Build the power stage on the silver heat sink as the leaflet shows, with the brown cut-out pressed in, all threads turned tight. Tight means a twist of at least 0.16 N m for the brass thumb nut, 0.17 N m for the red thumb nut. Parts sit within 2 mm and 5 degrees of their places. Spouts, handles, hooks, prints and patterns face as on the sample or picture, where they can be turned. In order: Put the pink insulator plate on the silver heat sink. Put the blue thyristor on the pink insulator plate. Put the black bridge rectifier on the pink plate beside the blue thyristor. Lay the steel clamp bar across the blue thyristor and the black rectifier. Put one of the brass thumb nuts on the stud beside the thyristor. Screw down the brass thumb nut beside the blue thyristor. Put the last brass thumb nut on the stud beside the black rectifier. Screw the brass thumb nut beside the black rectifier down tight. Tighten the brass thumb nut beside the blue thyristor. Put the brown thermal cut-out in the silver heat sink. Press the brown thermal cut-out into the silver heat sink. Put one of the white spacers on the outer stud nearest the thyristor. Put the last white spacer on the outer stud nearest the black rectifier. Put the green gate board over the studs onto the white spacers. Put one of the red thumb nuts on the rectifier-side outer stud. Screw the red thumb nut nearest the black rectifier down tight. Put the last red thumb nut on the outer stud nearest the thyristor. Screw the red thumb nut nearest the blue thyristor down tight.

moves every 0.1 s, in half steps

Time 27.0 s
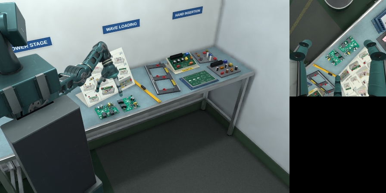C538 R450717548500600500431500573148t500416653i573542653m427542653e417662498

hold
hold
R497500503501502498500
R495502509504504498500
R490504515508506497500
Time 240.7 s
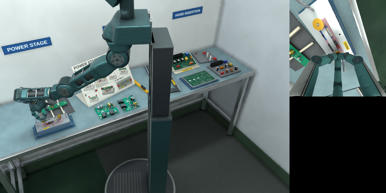C538 R342760529500600500447500415004t500490652i509505653m491505653e398688512

R500496500500452500500i502501501
R503496500500422500500t500500501i501500500m500500499
R503496500500404500500i500500499m500500499
R501498498500390500500t500499500
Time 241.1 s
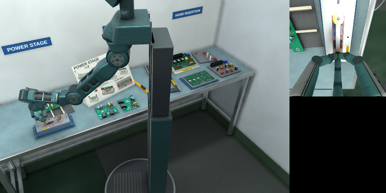C538 R342759529500600500495500400004t500490653i509505653m491505652e407700511

R502500501501382498500
R500502503501380498500
R502504501500380500500
R502508501499402502500
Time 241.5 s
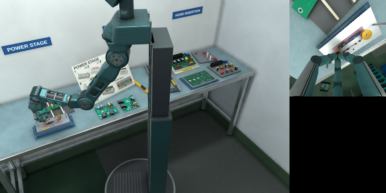C538 R342760529501600500580500440005t500489652i509505652m491505652e420711513

R503512503500488503500
R503514500500574500500
R503514500501614498500
R501514498501622498500
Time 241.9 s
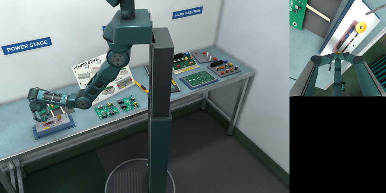C538 R343760529499600500542500409004t500490652i509505652m491505652e417709512

R501514498501624498500t500500501
R500512500501620498500m500500501
R500508500500608497500i500500501
R500504500500596497500i500500501
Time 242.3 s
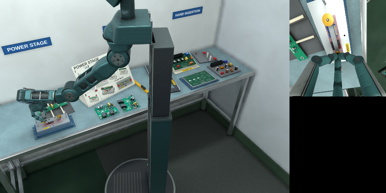C538 R342760529499600500470500404003t500490652i509505652m492505652e403695511

R500500500501566498500
R503498500501502498500m499501501
R503496500501450498500
R503494500501426498500m499500500
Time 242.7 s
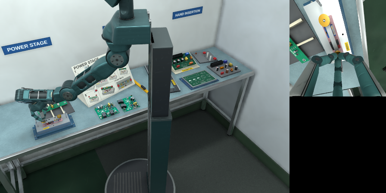C538 R342760529500600500469500405004t500490653i509505653m491505653e401693511

R503496500501406498500
R502498501501388498500
R502500501500382500500
R502502501500382500500
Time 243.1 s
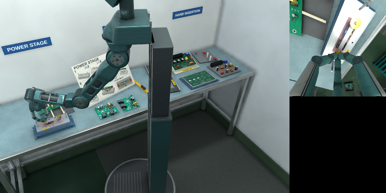C538 R342759529500600500548500412004t500490653i509505653m491505653e415707511

R502504501500380500500
R502506501500402500500
R503512503502488501500
R503514500500574500500
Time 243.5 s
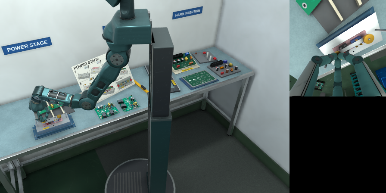C538 R342760529499600500576501435004t500490653i509505653m491505653e422712514

R503514500500614500500
R503514500501622498500
R501514498500624497500
R500514500500622497500
